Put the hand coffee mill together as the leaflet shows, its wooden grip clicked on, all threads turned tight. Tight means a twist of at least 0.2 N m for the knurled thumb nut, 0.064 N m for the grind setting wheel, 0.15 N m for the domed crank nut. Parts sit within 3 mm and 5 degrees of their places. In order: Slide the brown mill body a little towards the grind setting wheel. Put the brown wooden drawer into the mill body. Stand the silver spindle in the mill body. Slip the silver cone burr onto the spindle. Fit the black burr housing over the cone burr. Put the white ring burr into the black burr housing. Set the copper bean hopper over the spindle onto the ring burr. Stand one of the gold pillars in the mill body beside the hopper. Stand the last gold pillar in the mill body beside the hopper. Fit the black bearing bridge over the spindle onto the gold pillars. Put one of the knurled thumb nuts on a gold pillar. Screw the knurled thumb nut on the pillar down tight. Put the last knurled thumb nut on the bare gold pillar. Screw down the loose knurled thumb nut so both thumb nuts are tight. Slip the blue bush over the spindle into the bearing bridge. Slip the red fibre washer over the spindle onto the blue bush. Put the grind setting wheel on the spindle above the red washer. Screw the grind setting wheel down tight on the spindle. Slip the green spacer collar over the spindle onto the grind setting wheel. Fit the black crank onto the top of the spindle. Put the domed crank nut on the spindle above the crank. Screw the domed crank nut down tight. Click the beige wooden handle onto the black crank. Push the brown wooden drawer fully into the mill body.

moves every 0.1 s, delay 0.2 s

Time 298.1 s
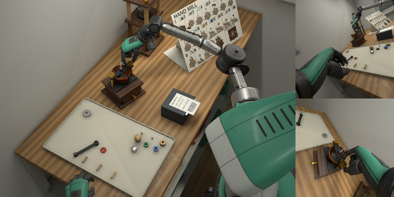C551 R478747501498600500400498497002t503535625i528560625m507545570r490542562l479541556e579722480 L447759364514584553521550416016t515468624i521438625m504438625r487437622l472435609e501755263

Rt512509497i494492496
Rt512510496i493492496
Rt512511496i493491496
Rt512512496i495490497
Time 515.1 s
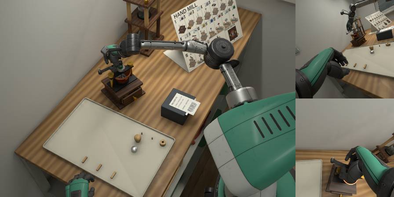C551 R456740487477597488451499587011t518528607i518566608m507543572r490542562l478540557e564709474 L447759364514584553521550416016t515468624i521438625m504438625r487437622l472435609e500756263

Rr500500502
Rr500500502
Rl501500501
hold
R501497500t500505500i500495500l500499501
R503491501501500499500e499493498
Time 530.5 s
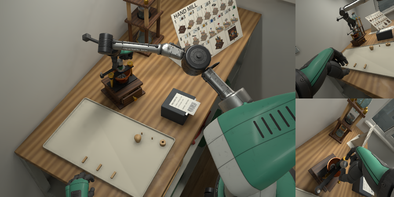C551 R468739492500600500548500588020t517523607i517571608m507544566r490542557l478542553e539701457 L447759364514584553521550416016t515468624i521438625m504438625r487437622l472435609e500756263

R500498500500487500500r501498504l501500502
R501497501500473500500m499500503l500500502
R501497502500459500500r500500502e539494526
R501498502500451499500m500500501r499501502l500499502
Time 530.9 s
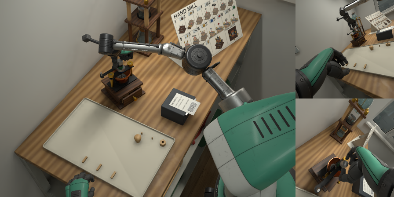C551 R468739492500600500537500593019t517523607i517571608m507544573r491539563l478540558e545700461 L447759364514584553521550416016t515468624i521438625m504438625r487437622l472435609e500756263

R500499501500446499500
R500500501500445500500r500501501
R500500502500445500500e539516521
R500500502500445500500
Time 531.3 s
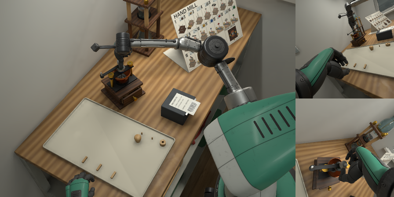C551 R468739493501600500459501591019t517523607i517571608m506544574r490540566l478539560e562703471 L447759364514583553521550416016t515468624i521438625m504438625r487437622l472435609e500756263

R499499500500444500500
R499501500500444500500
R499501501500445500500
R499501501499445500500e487505498
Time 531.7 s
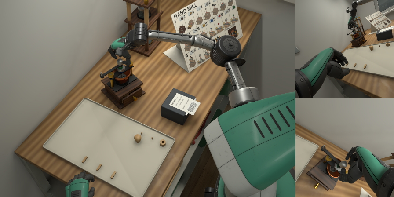C551 R468738493501600501407501536019t517523607i517571608m506544574r490540566l478539560e571709476 L447759364514584553521550416016t515468624i521438625m504438625r487437622l472435609e500756263

R499500500499444500500
R499500499499446500500
R499501498499453500500
R499501498500463500500t500503500i500497500
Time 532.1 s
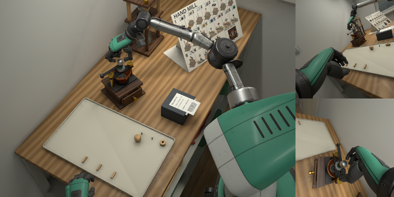C551 R467738493500600500405500469019t517523607i517571608m506544574r490540566l478539560e561711474 L447759364514584553521550416016t515468624i521438625m504438625r487437622l472435609e500756263

R500500498500478500500t501505500i501495500
Ri501495500
Ri501495500
Rt499497500i500495500
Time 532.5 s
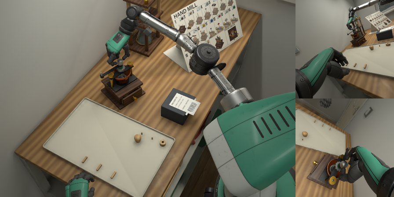C551 R467738493500600500428500431014t517527607i518566608m506544574r490540566l478539560e548711467 L447759364514584553521550416016t515468624i521438625m504438625r487437622l472435609e500756263

Rt500497500i500499500
Rt500501499i500498499m500500499l501500499
Rt500504498i500497498m500500497r500500497l501500497
Rt500505498i501496498
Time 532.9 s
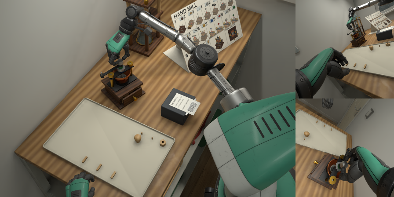C551 R467738493500600500427500431014t517525607i518564608m506544574r490540566l478539560e548711467 L447759364514584553521550416016t515468624i521438625m504438625r487437622l472435609e500756263

Ri501495499m500500497r500500497
R500500501500502500500t500503499i501495498m500500497r500500497l500500498
R500501501500513500500m500500497l500500498
R501502502501526500500m500500497r500500497l500501498e539501521
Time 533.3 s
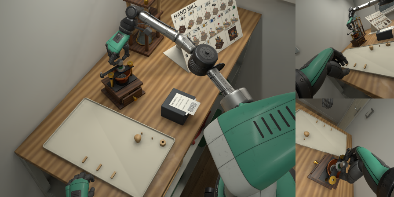C551 R467738493500600500427500432011t517528607i518564608m507544570r490540562l479539556e548711468 L447759364514584553521550416016t515468624i521438625m504438625r487437622l472435609e500756263

R501502502501541501500m500500497l500501498
R501502502500550501500t500503498i501494498m500500497r500501498l500501498e548500518
R501502501499555501500t500504498i501493498m500500497r500501498l500501498
R501501501499556501500t500505498i501492497l500501498
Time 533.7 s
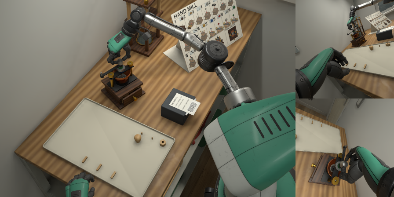C551 R467739493501600501403501477011t518528607i518564608m507544566r490540559l479540554e565711475 L447759364514584553521550416016t515468624i521438625m504438625r487437622l472435609e500756263

R501501501500556501500t500506497m500501498r499501498l500501498e512491500
R501501501500556501500t500507497i501491496
R501501500500556501500
R500501500500556500500r500501499e474481486
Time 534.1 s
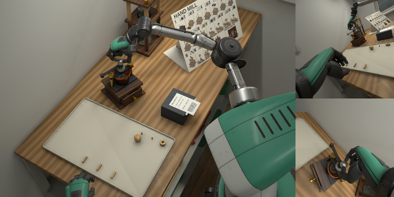C551 R468739493500600499410500543011t517528607i518564608m507545564r490541557l478541552e571708476 L447759364514584553521550416016t515468624i521438625m504438625r487437622l472435609e500756263

R500501500500556500500
R501501500500556500500e459480476
R501501499500556500500
R501501499500554499500
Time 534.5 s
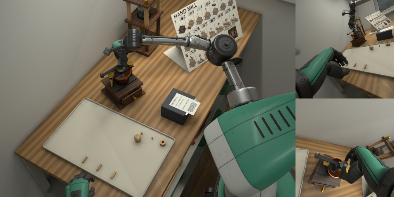C551 R468739493499600499476500597011t517528607i518564608m507545563r490542556l478542551e559701469 L447759364514584553521550416016t515468624i521438625m504438625r487437622l472435609e500756263

R500501498500547499500
R500502498500537500500t501505497i501493497
R500502498500521500500t500502499i500498499
Rt500499500i500501500
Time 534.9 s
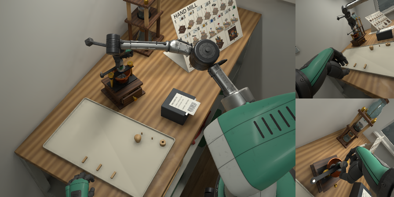C551 R468739493500600500536500593011t517528607i518564608m507545563r490542556l478542551e542700458 L447759364514584553521550416016t515468624i521438625m504438625r487437622l472435609e500756263

R501501500499501500500t500498500i500501500
Rt500497500i500502500
Rt500497500i500503500
Rt499496500i499505500m500499502r500499501l500499501
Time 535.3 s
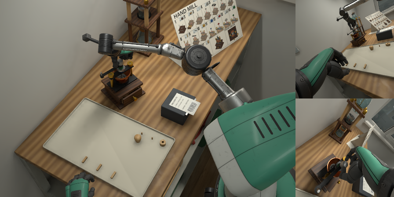C551 R468739493500600500548500588013t517527607i518565608m507545563r490542556l478542551e540701457 L447759364514584553521550416016t515468624i521438625m504438625r487437622l472435609e500756263

Rt499498500m500499505r500499504l500499504
Rt500499500m500498507l500499503
Rm500499507r500499507l501499505
R500500500500498500500m500500506l501499504
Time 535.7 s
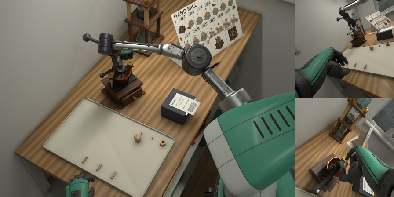C551 R468739492500600500548500588019t516523607i517570608m507544567r490541559l478541553e540701457 L447759364514584553521550416016t515468624i521438625m504438625r487437622l472435609e500756263

R500498500500487499500r500499505l501499504e511493506
R500496501500474499500r500500502
R501497502500460500500r500500501
R501499502500450500500l500500501
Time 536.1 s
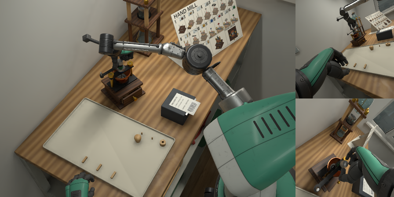C551 R468739492501600500531500595019t517523607i517570608m507544574r490540566l479539559e544699460 L447759364514584553521550416016t515468624i521438625m504438625r487437622l472435609e500756263

R501499502500445500500e548508530
R500499501500445500500
R499500501500445500500
R499500501500445500500e531520517
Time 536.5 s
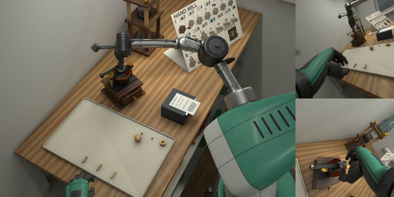C551 R468738493501600500468501595019t517523607i517570608m507544574r490540566l479539559e562702471 L447759364514584553521550416016t515468624i521438625m504438625r487437622l472435609e500756263

R499500501500444500500
R500500501500444500500
R500501501500445500500e500510503
R499501500499445500500
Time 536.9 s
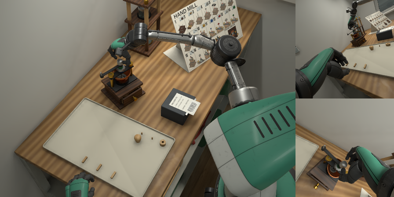C551 R468738493501600500410501544019t517523607i517570608m507544574r490540566l479539560e571709476 L447759364514584553521550416016t515468624i521438625m504438625r487437622l472435609e500755263

R498501499499445500500
R498501499499446500500
R499500499500452500500
R500500498500462500500
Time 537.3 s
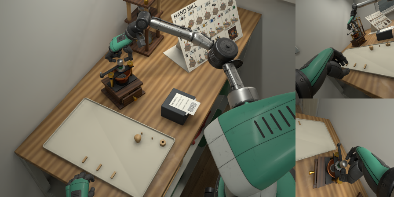C551 R467738493501600500408501461019t517523607i517570608m507544574r490540566l479539560e561711474 L447759364514584553521550416016t515468624i521438625m504438625r487437622l472435609e500755263

R500500498500478500500
hold
hold
hold
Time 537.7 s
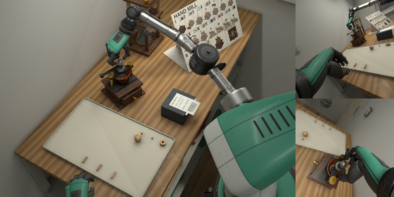C551 R467738493500600500428500431019t517523607i517570608m507544574r490540566l479539560e548711467 L447759364514584553521550416016t515468624i521438625m504438625r487437622l472435609e500755263

hold
hold
Rt501505500i501495500
R500500500500502500500
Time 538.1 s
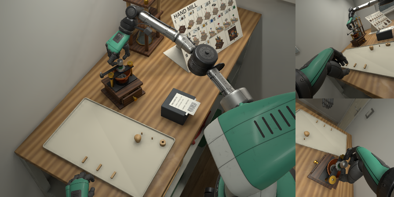C551 R467738493500600500428500431019t517523607i517570608m507544574r490540566l479539560e548711467 L447759364514584553521550416016t515468624i521438625m504438625r487437622l472435609e500755263

R501501501500513500500i501495500e523499512
R501502501500527500500t500502500i500495500
R502501501500541501500t499497500i500495500
R501500501500550501500t500499499i500498499
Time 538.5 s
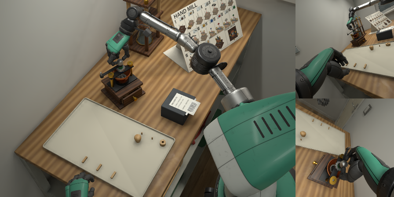C551 R467739493501600500413501451012t517527607i518564608m507544574r490540566l479539560e556710472 L447759364514584553521550416016t515468624i521438625m504438625r487437622l472435609e500755263

R501500501500554501500t501503498i501497498m500500498r500500498l500500498e538495510
R501499501500556501500t501507497i501494496m500500497r500500497l501500497
R501499500500556502500m500500497
R501498500500556501500t500507498i501491497m500500497r500500497l501501497
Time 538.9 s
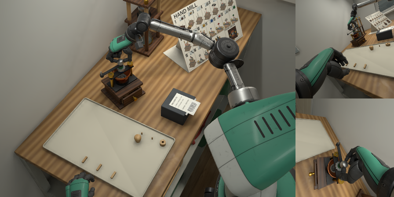C551 R467740493501600500403501525011t518528606i518564607m507544571r490540563l479539557e571709476 L447759364514584553521550416016t515468624i521438625m504438625r487437622l472435609e500756263

R501498500500556501500t500506498m500500497r500500497
R500499499500556501500m500500497l500500498e475480486
R500499499500556500500m500500497r500500497l500500498
R500499499500556500500
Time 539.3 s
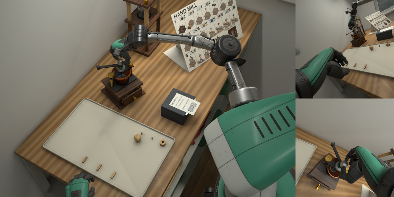C551 R468740493500600499441500581011t518528606i518564608m507544568r490540561l479540555e567704473 L447759364514584553521550416016t515468624i521438625m504438625r487437622l472435609e500756263

R500500498500556500500m500500497r500501497l500501498e454485471
R500500498500555500500
R500500498500548499500
R500501498499537499500t500505498i501493497m500501499l500500499
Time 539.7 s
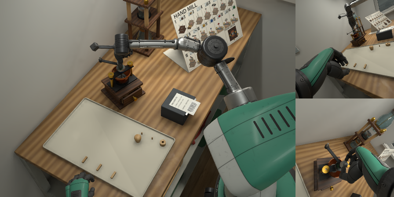C551 R468739493499600500523500597011t517528607i518564608m507544565r490541557l479541552e550698463 L447759364514584553521550416016t515468624i521438625m504438625r487437622l472435609e500756263

R500501498499521500500t500502499i500498499m500501500l501500500
R500501498499509500500t500499500i500501500m500500501r500500501l500500501
Ri500501500l500500501
Rt500497500i500502500
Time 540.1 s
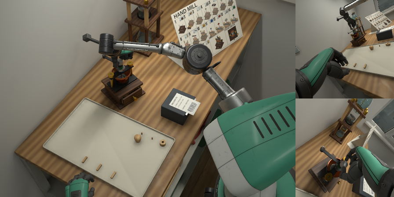C551 R468739493499600500548500588012t517528607i517565609m507544565r490541558l479541553e540700456 L447759364514584553521550416016t515468624i521438625m504438625r487437622l472435609e500756263

Rt500497500i500502500
Rt500494500i499506500m500500501r500500501l500499501
Rt500497500i499506499m500499505r500500502l500500502
Rt500499500i500504499m500500506l500500503
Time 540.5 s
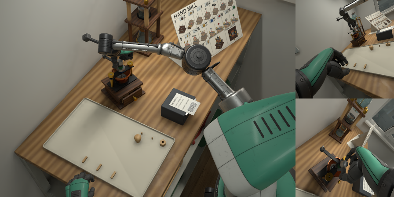C551 R468739492500600500548500588019t517523607i517569609m507544566r490541559l478540553e539700456 L447759364514584553521550416016t515468624i521438625m504438625r487437622l472435609e500756263

Ri500500499m500500506r500500502l500500503
R500499500500497500500i500499500m500500504r500500502l500500503
R500498501500487500500
R501496502500474500500m500500502r500500502e527491517
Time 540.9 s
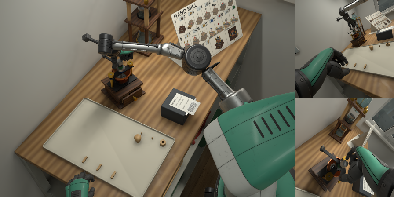C551 R468739492500600500545500589019t517523607i517571608m507543573r490541562l478540557e540700456 L447759364514584553521550416016t515468624i521438625m504438625r487437622l472435609e500756263

R502496502500460499500l501500501
R501498502500450499500r500500502
R500500502500446500500r500500502
R500500501500445500500l500499501e545513526
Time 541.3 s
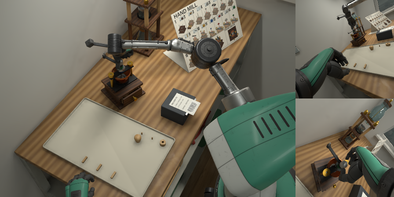C551 R468739493501600500497500600019t517523607i517571608m507543574r490541563l479540558e553698465 L447759364514583553521550416016t515468624i521438625m504438625r487437622l472435609e500756263

R500499501500445500500r500500502
R500499501500444500500
R499500501500444500500
R499501501500445500500e510516508
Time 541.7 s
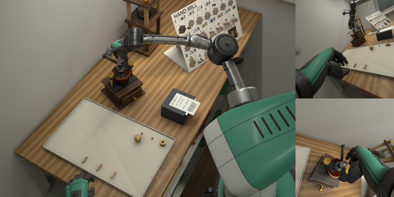C551 R468739493501600500427501569019t517523607i517571608m507543574r491541566l478539559e569705474 L447759364514584553521550416016t515468624i521438625m504438625r487437622l472435609e500756263

R499500501500445500500
R499500500499445500500
R499501500499444500500e472503493
R499501499499446500500
